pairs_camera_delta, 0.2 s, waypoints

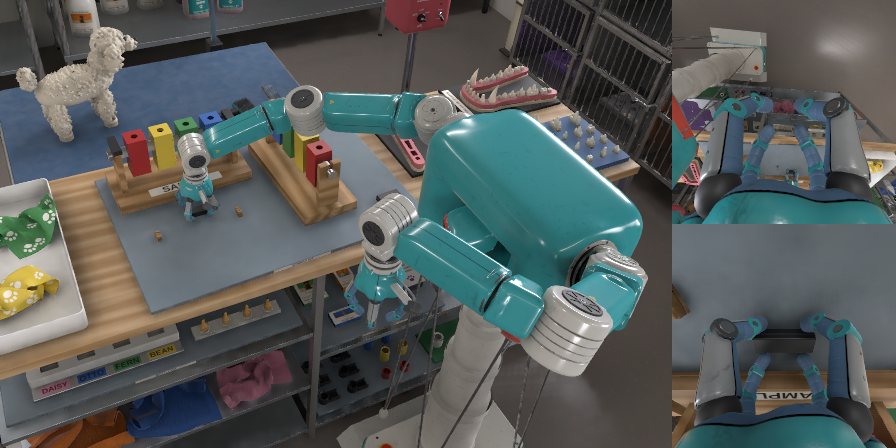R -367 -40 1799, -12 63 77, -94 -32 12, 52, tips 0 -33 123, 32 0 123, 0 33 123, -33 0 123. L 67 151 1159, -5 72 69, -24 67 -71, 36, tips 0 24 123, 25 0 123, 0 -25 123, -25 0 124. Base. Camera 1256, 6 -72 -69

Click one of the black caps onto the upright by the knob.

R: position x=+0 y=+1 z=+3 grip=-7 thumb thumb_x=+0 thumb_y=+4 thumb_z=+0 index index_x=-4 index_y=+0 index_z=+0 middle middle_x=+0 middle_y=-4 middle_z=+0 ring ring_x=+4 ring_y=+0 ring_z=+0 | L: position x=-1 y=+0 z=+0 thumb thumb_x=+0 thumb_y=+0 thumb_z=+0 index index_x=+0 index_y=+0 index_z=+0 middle middle_x=+0 middle_y=+0 middle_z=+0 ring ring_x=+0 ring_y=+0 ring_z=+0
